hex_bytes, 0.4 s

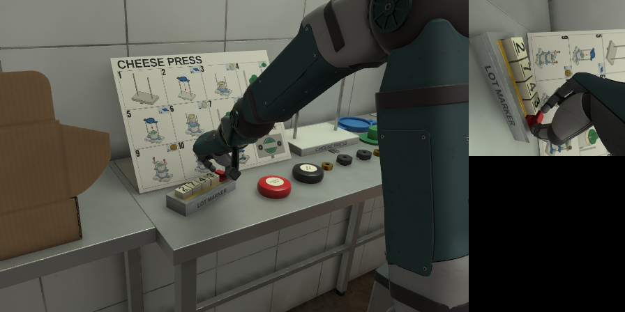R -15 382 790, 23 83 50, -87 -6 50, 13, tips 16 26 124, 16 64 125, 7 45 63. Base. Camera 430, 2 40 92, 100 -5 0

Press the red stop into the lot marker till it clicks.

7277DF673800800800A377FE7738037FA8B47FF7FD7F5874800800800
